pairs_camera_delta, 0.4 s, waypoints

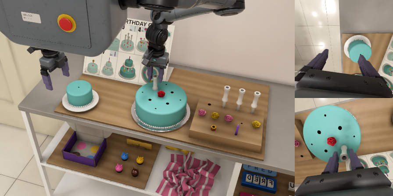R 35 -85 1466, -1 76 65, -95 -20 22, 35. L -365 -74 1417, 3 77 64, 48 -57 67, 94. Base. Camera 1054, 1 -76 -65

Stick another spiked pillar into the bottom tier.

R: position x=+0 y=-5 z=-5 rotation rx=+0.1 ry=-0.1 rz=+0.2 grip=+3 | L: position x=+0 y=+0 z=+0 | base forward=+0 left=+0 turn_left=-0.1
